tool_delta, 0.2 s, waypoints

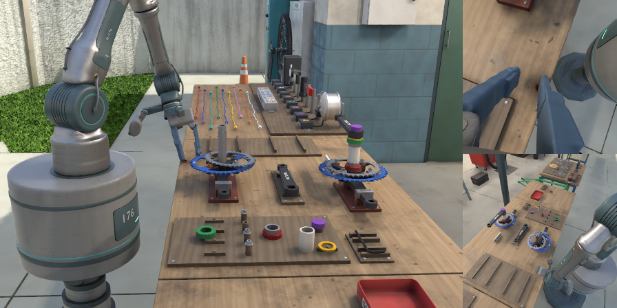R -150 501 1483, 24 89 -39, -97 21 -13, 36. Base. Camera 513, 0 32 95, 100 0 0

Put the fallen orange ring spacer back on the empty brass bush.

R499506498499500499500 B500500500
